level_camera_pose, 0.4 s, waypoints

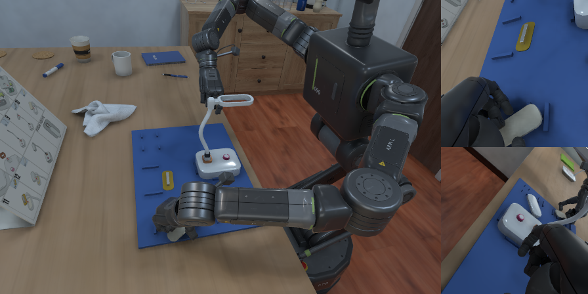R 21 514 862, 0 100 0, 27 0 -96, 34, tips 15 13 110, 15 81 111, 6 43 74, -10 40 66, -21 39 60. L -45 613 439, 15 99 3, 74 -9 -67, 19, tips 16 -23 107, 17 -70 108, 6 -43 75, -10 -40 66, -21 -40 59. Base. Camera 626, 5 62 78, 100 -8 0
R505629465500600500527500404034t500500500i500500500m500500500r500500500l500500500 L489653360515599503574491433019t500500500i500500500m500500500r500500500l500500500 B500500500

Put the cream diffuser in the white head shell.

Rt500500501i500499499 L489654360515599503574491433013t501497500i501507500l499500500
